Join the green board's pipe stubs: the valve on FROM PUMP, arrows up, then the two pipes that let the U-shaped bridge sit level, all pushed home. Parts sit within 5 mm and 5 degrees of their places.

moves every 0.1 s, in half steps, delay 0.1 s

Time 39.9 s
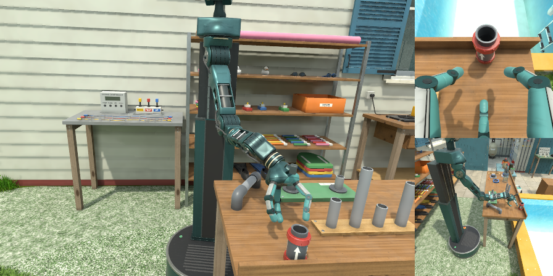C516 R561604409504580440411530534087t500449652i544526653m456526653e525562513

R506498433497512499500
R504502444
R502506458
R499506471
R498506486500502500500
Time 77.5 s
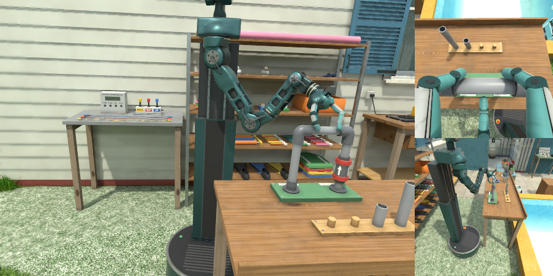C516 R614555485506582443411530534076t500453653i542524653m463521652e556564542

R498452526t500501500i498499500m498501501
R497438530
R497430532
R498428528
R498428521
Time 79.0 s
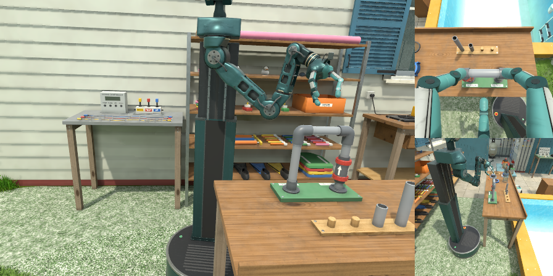C516 R613527496506582443411530534077t500454652i541523653m460523653e575547541

hold
hold
R500500500
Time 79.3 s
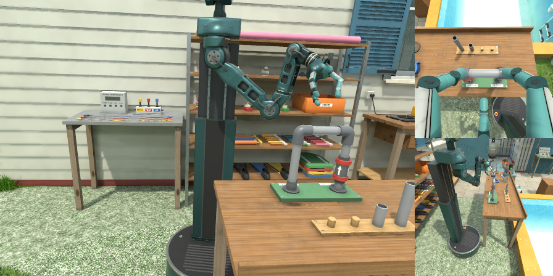C516 R613527496506582443411530534077t500454652i541523653m460523653e575548541

hold
hold
hold
R500500500
done
